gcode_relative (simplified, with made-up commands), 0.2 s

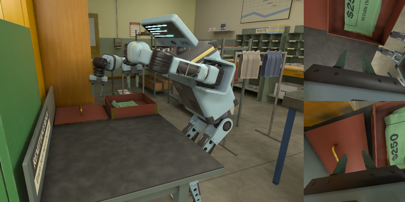R 637 -216 124, 18 0 -98, -98 -2 -18, 46. L 440 -12 213, -3 0 -100, -100 0 3, 40. Base. Camera 750 1120 468, -34 -89 -29, -94 35 1

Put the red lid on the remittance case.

T1 G91 G1 X44.9 Y16.8 Z-7.5 A-0.1 B-4.4 C0.4 S45.8
T2 G91 G1 X-9.9 Y20.7 Z17.0 A-0.1 B-0.6 C0.0 S40.0
